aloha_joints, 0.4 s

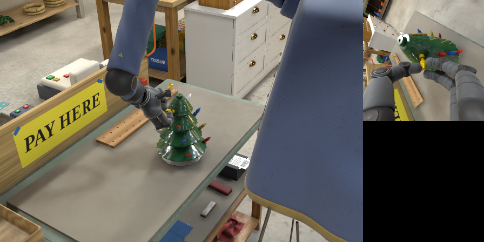R joints 112 -4 -144 111 -77 13 65, 634 -196 242, 2 -71 -70, -54 58 -61, 4, tips 0 -15 158, 15 13 160, -15 10 159. Torso joints 864. Base. Camera -152 899 1070, 46 -70 -54, -85 -53 -3
[1.959, -0.063, -2.510, 1.943, -1.351, 0.228, 1.141, 0.03, 0.000, -0.015, 0.158, 0.015, 0.013, 0.160, -0.015, 0.010, 0.159, 0.864, 0.000, 0.000, 0.000]

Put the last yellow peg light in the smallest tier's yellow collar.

[1.954, -0.054, -2.517, 1.949, -1.347, 0.215, 1.143, 0.02, 0.000, -0.014, 0.158, 0.015, 0.012, 0.160, -0.015, 0.011, 0.159, 0.864, 0.000, 0.000, 0.000]
